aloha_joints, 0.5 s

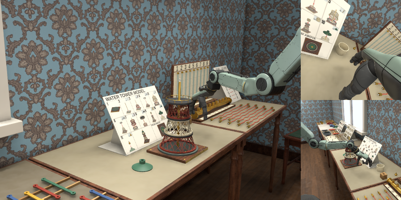R joints 27 34 60 1 -57 -2, 735 -305 878, 0 0 -100, 90 -43 0, 105, tips 20 -6 149, 31 118 150, 8 119 150, -13 48 80. Torso joints 726. Base. Camera -58 1256 1348, 57 -79 -22, -81 -59 1
[0.469, 0.588, 1.046, 0.023, -0.987, -0.031, 0.91, 0.020, -0.006, 0.149, 0.031, 0.118, 0.150, 0.008, 0.119, 0.150, -0.013, 0.048, 0.080, 0.726, 0.000, 0.000, 0.000]

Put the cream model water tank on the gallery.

[0.466, 0.595, 1.026, 0.020, -0.977, -0.028, 0.91, 0.020, -0.006, 0.149, 0.031, 0.118, 0.150, 0.008, 0.119, 0.150, -0.013, 0.048, 0.080, 0.726, 0.039, 0.000, 0.000]
